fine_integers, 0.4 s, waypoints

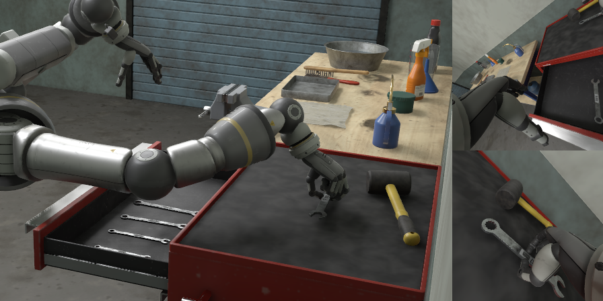R 837 -493 115, 0 0 -100, 73 -68 0, 5, tips 15 26 90, 15 50 91, 5 37 53, -8 34 48, -18 35 43. L 596 -26 274, 0 0 -100, -100 0 0, 81, tips 13 10 103, 18 -89 104, 3 -90 105, -11 -90 102, -24 -88 86. Camera -9 -1640 694, 44 84 -32, 89 -45 5
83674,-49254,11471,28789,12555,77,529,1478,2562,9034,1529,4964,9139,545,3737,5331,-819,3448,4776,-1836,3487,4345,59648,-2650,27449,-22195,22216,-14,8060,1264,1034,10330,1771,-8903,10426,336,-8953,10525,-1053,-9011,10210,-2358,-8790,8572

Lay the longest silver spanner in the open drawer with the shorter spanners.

83680,-49298,13793,28792,12560,47,0,1538,3763,8465,1717,3820,8478,545,3755,5218,-818,3563,4646,-1840,3502,4229,59707,-2668,27345,-22200,22217,3,8060,1264,1034,10330,1771,-8903,10426,336,-8953,10525,-1053,-9011,10210,-2358,-8790,8572
